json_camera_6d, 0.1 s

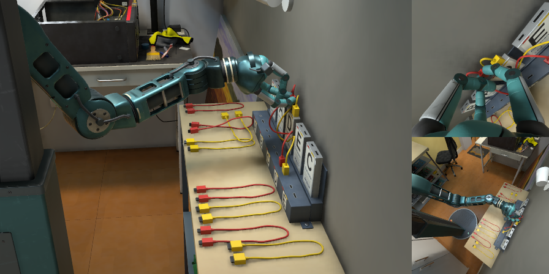R 206 -102 1227, 86 40 31, -50 78 37, 17, tips 0 22 124, 12 7 150, -12 7 151. Base. Camera 688, 0 -88 -48
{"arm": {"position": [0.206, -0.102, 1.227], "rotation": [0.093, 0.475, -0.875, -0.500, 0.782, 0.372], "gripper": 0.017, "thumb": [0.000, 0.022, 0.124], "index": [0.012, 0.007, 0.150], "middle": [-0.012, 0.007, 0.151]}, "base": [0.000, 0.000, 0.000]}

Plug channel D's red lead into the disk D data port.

{"arm": {"position": [0.206, -0.101, 1.228], "rotation": [0.093, 0.477, -0.874, -0.499, 0.782, 0.374], "gripper": 0.002, "thumb": [0.000, 0.022, 0.124], "index": [-0.009, -0.005, 0.136], "middle": [0.009, -0.005, 0.137]}, "base": [0.000, 0.000, 0.000]}
